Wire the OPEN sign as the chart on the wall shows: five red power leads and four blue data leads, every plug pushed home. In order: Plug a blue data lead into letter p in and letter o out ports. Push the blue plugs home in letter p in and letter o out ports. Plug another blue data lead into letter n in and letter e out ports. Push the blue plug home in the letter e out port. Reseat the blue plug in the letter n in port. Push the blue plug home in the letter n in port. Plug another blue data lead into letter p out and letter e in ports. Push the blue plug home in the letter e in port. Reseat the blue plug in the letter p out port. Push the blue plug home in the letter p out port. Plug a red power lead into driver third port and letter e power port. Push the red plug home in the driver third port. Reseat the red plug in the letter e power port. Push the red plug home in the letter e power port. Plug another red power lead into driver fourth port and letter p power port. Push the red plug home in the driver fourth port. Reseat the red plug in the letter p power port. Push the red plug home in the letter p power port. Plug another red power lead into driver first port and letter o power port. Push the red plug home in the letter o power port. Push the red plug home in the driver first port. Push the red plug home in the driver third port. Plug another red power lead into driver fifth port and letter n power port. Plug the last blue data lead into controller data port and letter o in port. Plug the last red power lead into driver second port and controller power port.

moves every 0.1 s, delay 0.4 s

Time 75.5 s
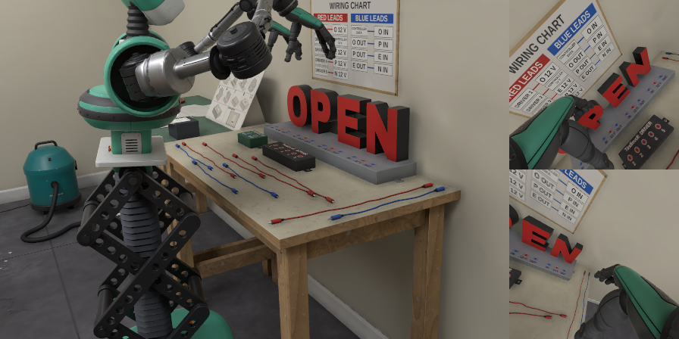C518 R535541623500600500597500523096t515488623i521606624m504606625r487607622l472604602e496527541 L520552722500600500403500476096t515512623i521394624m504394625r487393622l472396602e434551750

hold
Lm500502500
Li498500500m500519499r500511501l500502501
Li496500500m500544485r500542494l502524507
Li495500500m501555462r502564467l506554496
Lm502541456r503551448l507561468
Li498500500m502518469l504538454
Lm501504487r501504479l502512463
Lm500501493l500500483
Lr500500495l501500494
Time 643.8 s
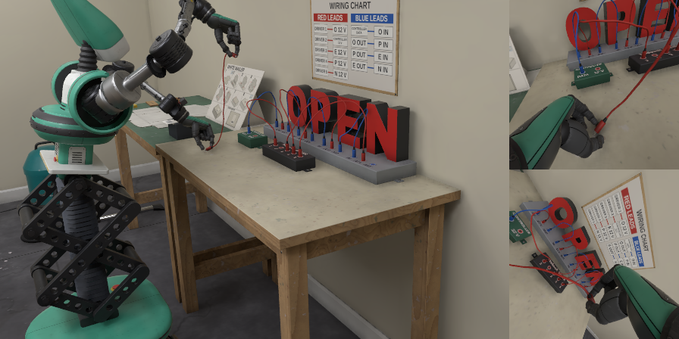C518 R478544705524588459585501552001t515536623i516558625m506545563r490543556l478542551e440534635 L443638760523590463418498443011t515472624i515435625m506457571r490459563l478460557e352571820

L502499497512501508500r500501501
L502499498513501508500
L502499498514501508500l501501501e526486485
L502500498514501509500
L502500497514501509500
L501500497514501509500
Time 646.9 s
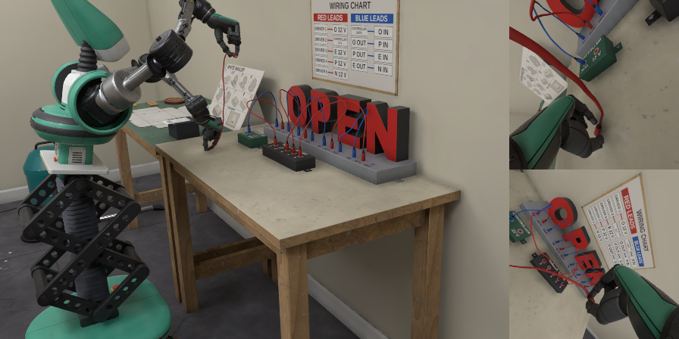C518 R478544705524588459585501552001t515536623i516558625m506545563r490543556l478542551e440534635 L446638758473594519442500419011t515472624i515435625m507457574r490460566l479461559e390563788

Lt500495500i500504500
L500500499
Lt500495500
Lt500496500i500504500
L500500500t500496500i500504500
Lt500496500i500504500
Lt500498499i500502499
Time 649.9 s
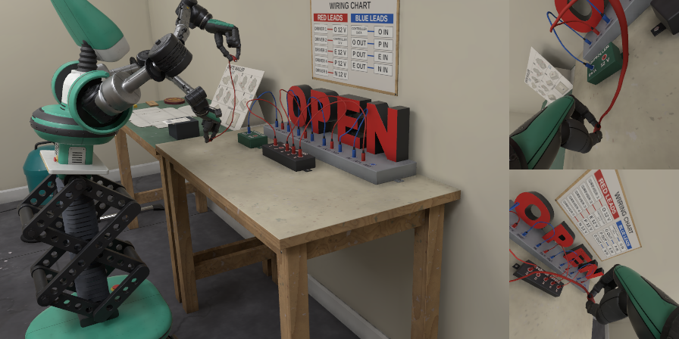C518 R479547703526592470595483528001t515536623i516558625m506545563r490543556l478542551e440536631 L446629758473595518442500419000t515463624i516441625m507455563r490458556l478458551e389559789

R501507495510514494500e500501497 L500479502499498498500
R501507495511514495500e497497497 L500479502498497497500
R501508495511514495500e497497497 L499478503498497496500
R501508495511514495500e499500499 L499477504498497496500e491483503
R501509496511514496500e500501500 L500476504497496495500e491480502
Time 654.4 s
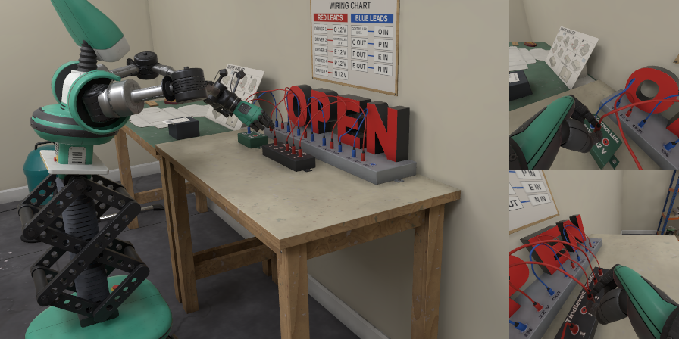C518 R506611716557571541556503417001t515536623i516558625m506545563r490543556l478542551e450559637 L479611770571570504507498400000t516463624i516441625m507455563r490457556l478458551e384561796

R518524511500500498500e505525513 L523522500502501499500e511531489
R517529510e504530512 L521527500e509534489
R510523507e502526508 L513523500501500499500e505530491
R504516503e501521503 L505516500e501523495
R500509501e500515500 L501508499e500516498
R499505500500500499500e500509499 L500504500e499511500
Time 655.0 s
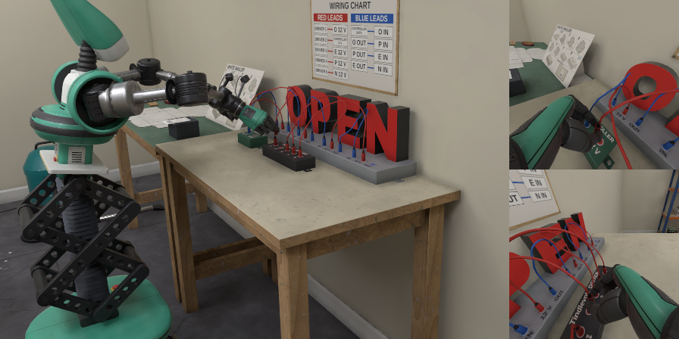C518 R512617719559570541555502417001t515536623i516558625m506545563r490543556l478542551e452565642 L486616771571570504506500400000t515463624i516441625m507455563r490457556l478458551e388569793

Re500504499 L500501500
hold
hold
hold
hold
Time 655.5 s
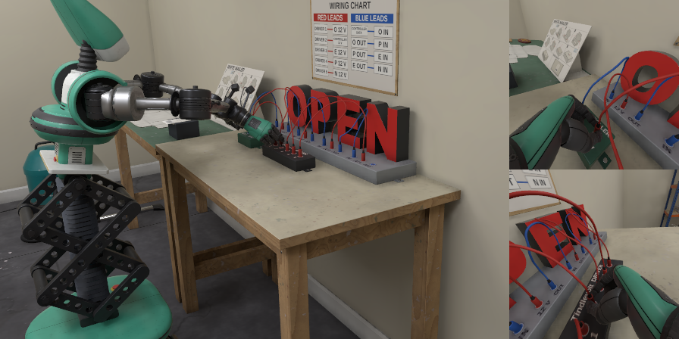C518 R515625721559569541555502417001t515536623i516558625m506545563r490543556l478542551e452575644 L490624771571570505506501400000t515463624i516441625m507455563r490457556l478458551e389581790

hold
hold
hold
hold
hold
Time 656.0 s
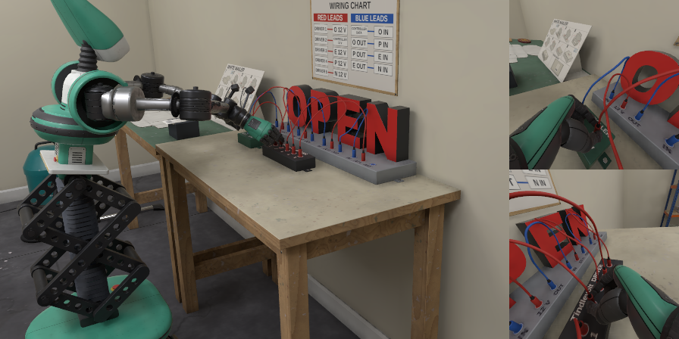C518 R515625721560569541555501417001t515536623i516558625m506545563r490543556l478542551e452575644 L490624771571570505506501400000t515463624i516441625m507455563r490457556l478458551e389581790

hold
hold
hold
hold
R501501499500500501500 L500501500500500501500
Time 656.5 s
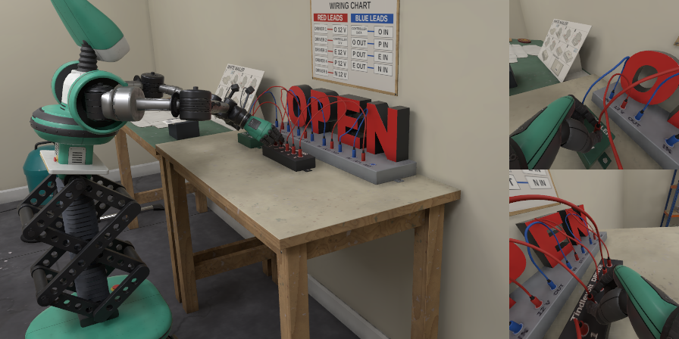C518 R515625721560569541555501417001t515536623i516558625m506545563r490543556l478542551e452575644 L490625771571570505506501400000t515463624i516441625m507455563r490457556l478458551e389581790

R501502499 L500503501500500503500
R501503500500500501500 L500504501
R500504500 L500504500
R499504500 L500504500
R500505500 L500504500
L500504500
hold
R500503500
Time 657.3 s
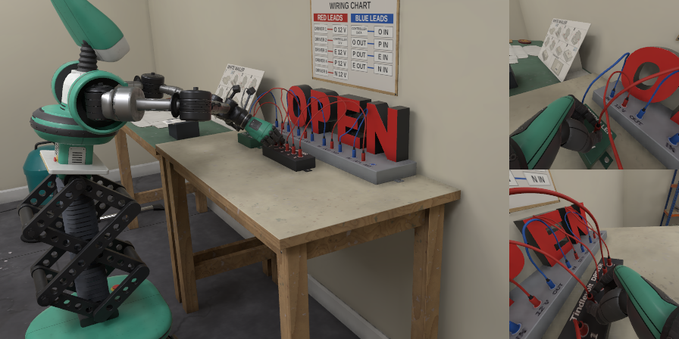C518 R515626721559570541555502417001t515536623i516558625m506545563r490543556l478542551e452576644 L490626771570572505506501400000t516463624i516441625m507455563r490457556l478458551e389581790

hold
hold
R500504501 L501504500
R500505501e499506500 L501505500
R500506501e499509499 L501506499
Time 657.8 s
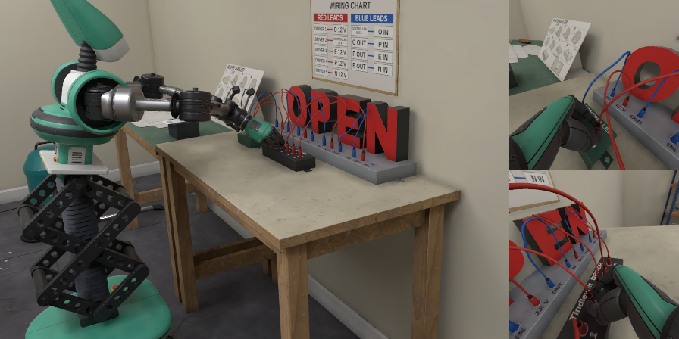C518 R515627721559570541555502417001t516536623i516558625m506545563r490543556l478542551e452576644 L490627771570571505506501400000t516463624i516441625m507455563r490457556l478458551e389582790

R499507500e499508499 L500506498
L499506499t499487495
R500506499 Le498507501
R501506499500500501500 L501506501
Rt499511497 Le498508500
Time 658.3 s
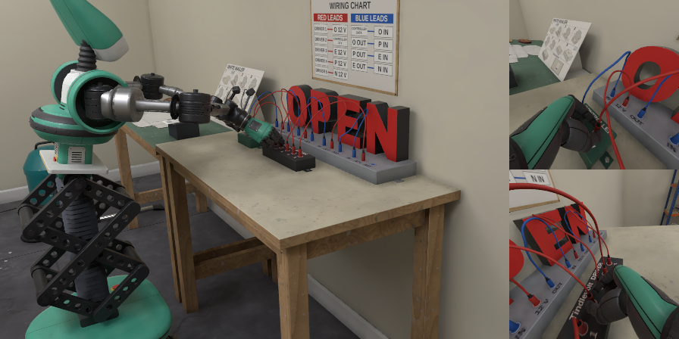C518 R515627721559569541555502417001t516536623i516558625m506545563r490543556l478542551e452578644 L490627771570571505507501400000t517463624i516441625m507455563r490457556l478458551e389582789

hold
R501505501 L501505500
hold
hold
hold
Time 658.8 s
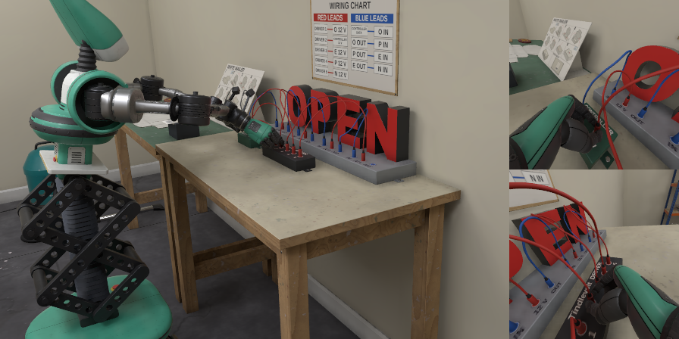C518 R515627721559569541555502417001t517536623i516558625m506545563r490543556l478542551e452579643 L489627771570571505506501400000t517463624i516441625m507455563r490457556l478458551e388584790

hold
hold
Lt498488496i502514495
hold
hold
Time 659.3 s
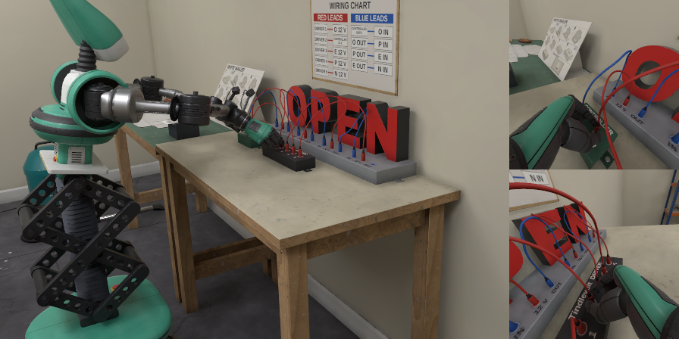C518 R515627721559569541555502417001t517536624i516558625m506545563r490543556l478542551e452579643 L489627771570571505507501400000t517463624i516441625m507455563r490457556l478458551e388585790

Rt498514495i503484494 L502505499t498484494i503518493
R501506501t500524490i505475488r500499501l501500501 Lt500474489i505527488m500500501l500500501
Rt501529486i506471484 Lt501470485i506531484
R500505501t501530486i506470484 L501505499t501469485
Rr500501499
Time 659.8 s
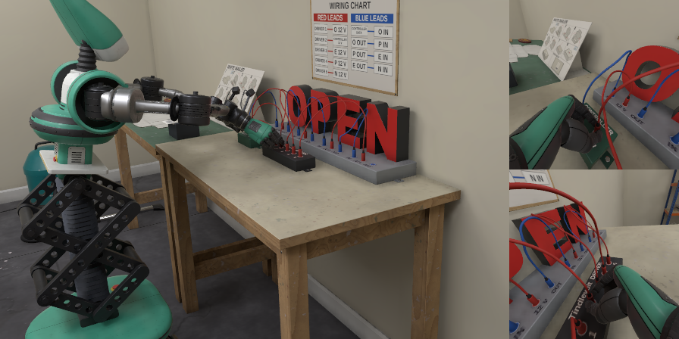C518 R515627721559569541555502417001t517536624i516558625m506545563r490543556l478542551e452579643 L489627771570571505507501400000t516463624i516441625m507455563r490457556l478458551e388585790

Rl500500499 Li506531483m500500499l501500500
hold
hold
hold
hold
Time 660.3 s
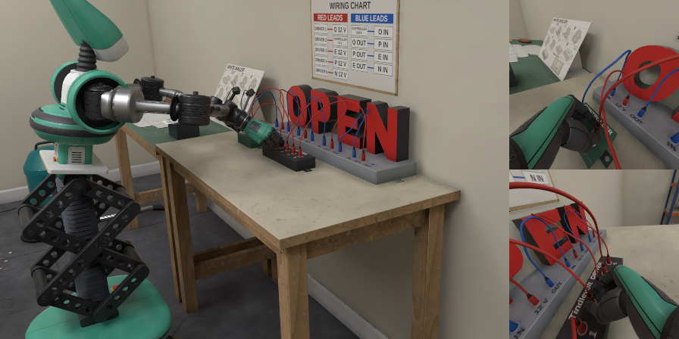C518 R515627721559569541555502417000t516536624i516557624m506545563r490543557l479542552e452579643 L490627771570571505507501400000t516462624i516442625m507455563r490457556l478458551e389585789

hold
R501506501 L501506500
R501507501 L501507500
R501509501 L501509500
R501512501 L501512500
R501513501 L501513500
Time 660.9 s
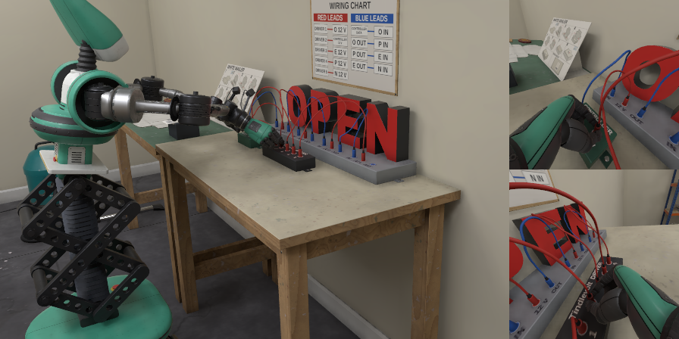C518 R515627721559569541555502417000t516536624i516557624m506545563r490543556l478542551e452579643 L490627771570571505507501400000t515462624i516442625m507455563r490457556l478458551e389585789

R501514501e499509500 L502515500
R501514501e498512498
R501511501e499509499 L501511500t504469485i506530485
Re499506501
hold
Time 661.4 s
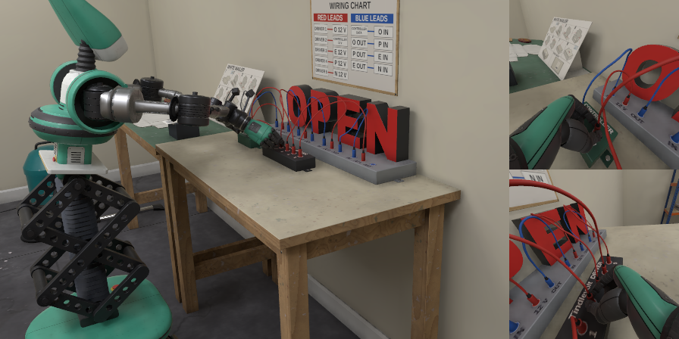C518 R515628721560569541555502417000t516537623i516557624m506545563r490543556l478542551e452579644 L489629771570571505507501400000t516462624i516442625m507455562r490457556l478458551e389585789

Rt500529486
hold
hold
hold
hold
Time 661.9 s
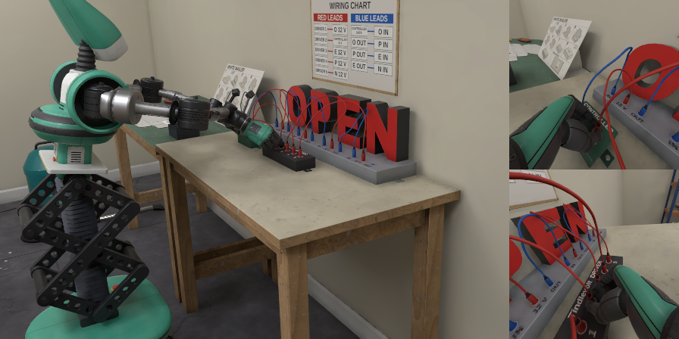C518 R515629721560569541555502417000t516537623i516557624m506545563r490543556l478542551e451582643 L490629771571571506506501400000t517462624i516442625m507455562r490457556l478458551e389586789

hold
R501512501 L502512501
R501513501 L502513501
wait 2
R501507500t499522491i505477489 L501507500t501476489i504524489
R500502500t499508497i501492497 L500502500t500492497i501509497
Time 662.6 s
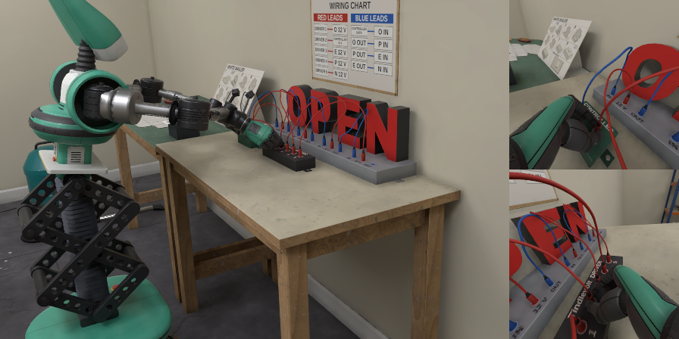C518 R515629721560569541555502417000t517537623i516557624m506545563r490543556l478542551e451583643 L489629771571570505506501400000t517462624i516442625m507455562r490457556l478458551e389586789

R500501500t500499500i500501500 L500501500t500501500i499500500
R500501500i500501500 L500500500t500501500i499499500
R500500500t500498500i500501500 Lt500501500i500498500
R499500499i500501500 L499500500t500502500i500498500
R496498497 L494498500
R491495493 L488495499
